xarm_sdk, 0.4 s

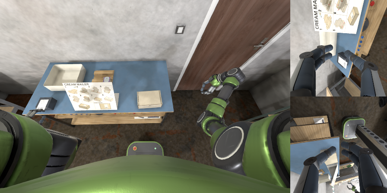R 534 -466 1076, -21 36 -91, -98 -9 19, 12, tips 0 -15 145, 12 14 147, -12 14 147. L 334 708 1098, 77 1 -64, -64 -1 -77, 30, tips 0 24 145, 12 -23 146, -12 -24 146. Base. Head 0 62. Camera 97 -6 1807, 47 0 -88, 0 -100 0
right.set_servo_cartesian([533.5, -466.0, 1076.0, 168.3, 21.5, -88.8])
right.set_gripper_position(81)
right.move_thumb(0.0, -15.0, 145.3)
right.move_index(11.5, 14.1, 146.6)
right.move_middle(-11.5, 14.0, 146.7)
left.set_servo_cartesian([333.9, 708.4, 1097.8, -130.0, -0.1, -89.1])
left.set_gripper_position(199)
left.move_thumb(0.0, 23.6, 145.1)
left.move_index(11.5, -22.6, 146.5)
left.move_middle(-11.5, -23.5, 146.2)
base.move(0.0, 0.0, 0.0)
head.move(0.0, 61.9)

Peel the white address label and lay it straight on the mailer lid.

right.set_servo_cartesian([533.5, -464.0, 1076.9, 168.3, 21.4, -88.8])
right.set_gripper_position(79)
right.move_thumb(0.0, -14.7, 145.4)
right.move_index(11.5, 14.3, 147.0)
right.move_middle(-11.5, 14.5, 146.8)
left.set_servo_cartesian([333.9, 711.0, 1096.5, -130.0, -0.2, -89.1])
left.set_gripper_position(202)
left.move_thumb(0.0, 23.7, 145.1)
left.move_index(11.5, -22.7, 146.4)
left.move_middle(-11.5, -23.7, 146.3)
base.move(29.4, 100.4, 0.3)
